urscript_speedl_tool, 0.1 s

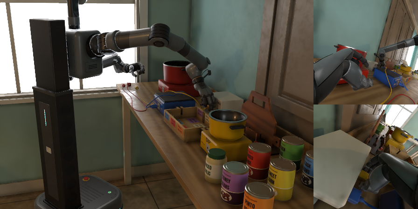R 289 531 1621, 20 98 5, 29 -1 -96, 34, tips 17 21 124, 26 72 125, 6 72 124, -13 40 66. L -108 434 1998, 33 37 -87, -86 49 -12, 24, tips 17 -19 123, 26 -74 125, 6 -44 75, -13 -40 66. Base. Camera 574, 0 31 95, 100 -1 0

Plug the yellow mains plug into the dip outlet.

speedl(in_tool([0.000, 0.000, 0.000, 0.00, 0.00, 0.00]), a=5) # right
rq_move(191) # right
set_thumb([0.000, 0.000, 0.000]) # right
set_index([0.000, 0.000, 0.000]) # right
set_middle([0.000, 0.000, 0.000]) # right
set_ring([0.000, 0.000, 0.000]) # right
speedl(in_tool([-0.002, -0.002, 0.003, 0.00, 0.00, 0.00]), a=5) # left
rq_move(191) # left
set_thumb([0.000, 0.000, 0.000]) # left
set_index([0.000, 0.000, 0.000]) # left
set_middle([0.000, 0.000, 0.000]) # left
set_ring([0.000, 0.000, 0.000]) # left
set_base([0.000, 0.000, 0.00])
